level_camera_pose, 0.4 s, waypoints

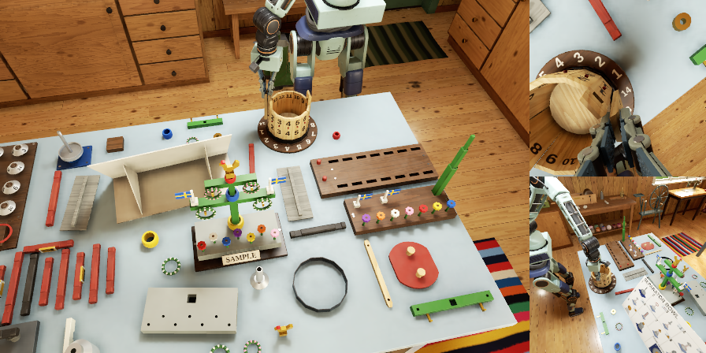R 10 955 1058, 1 100 -1, -97 1 26, 9. Base. Camera 1108, 0 81 58, 100 0 0
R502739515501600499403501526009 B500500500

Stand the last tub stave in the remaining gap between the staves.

R505742514501600500403501526000
